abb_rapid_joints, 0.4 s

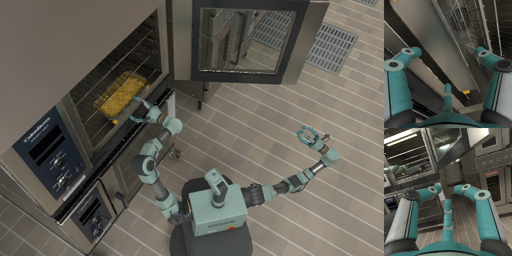R joints 21 53 63 68 -101 123 -135, 360 -615 942, 71 63 32, 63 -36 -69, 30, tips 0 -23 147, 19 12 147, -20 11 147. L joints 159 22 -138 102 -157 110 68, 564 315 1192, 71 71 1, -1 0 100, 112, tips 0 64 147, 55 -32 147, -55 -32 146. Torso joints 88. Camera -584 309 2709, 52 -14 -84, -22 -97 2
T_ROB_R: MoveAbsJ [21.3,53.5,63.3,68.4,-101.3,122.8,-134.6], vmax, fine, tool0;
T_ROB_R: g_MoveTo 29.8;
T_ROB_R: Set_thumb [0.0,-23.2,146.8];
T_ROB_R: Set_index [19.4,11.6,146.5];
T_ROB_R: Set_middle [-19.8,11.2,146.6];
T_ROB_L: MoveAbsJ [158.6,22.0,-137.7,102.2,-156.9,109.5,67.5], vmax, fine, tool0;
T_ROB_L: g_MoveTo 111.8;
T_ROB_L: Set_thumb [0.0,63.6,146.6];
T_ROB_L: Set_index [55.1,-32.4,146.5];
T_ROB_L: Set_middle [-55.3,-32.5,146.4];
Set_torso [88.1];

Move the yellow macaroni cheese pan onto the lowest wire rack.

T_ROB_R: MoveAbsJ [21.4,53.4,63.2,68.5,-101.3,122.7,-134.5], vmax, fine, tool0;
T_ROB_R: g_MoveTo 30.0;
T_ROB_R: Set_thumb [0.0,-23.0,146.1];
T_ROB_R: Set_index [19.5,11.9,146.3];
T_ROB_R: Set_middle [-20.2,11.3,146.3];
T_ROB_L: MoveAbsJ [156.7,23.8,-137.1,95.1,-156.7,104.6,64.0], vmax, fine, tool0;
T_ROB_L: g_MoveTo 112.4;
T_ROB_L: Set_thumb [0.0,63.8,146.5];
T_ROB_L: Set_index [55.2,-32.3,146.5];
T_ROB_L: Set_middle [-55.6,-32.5,146.4];
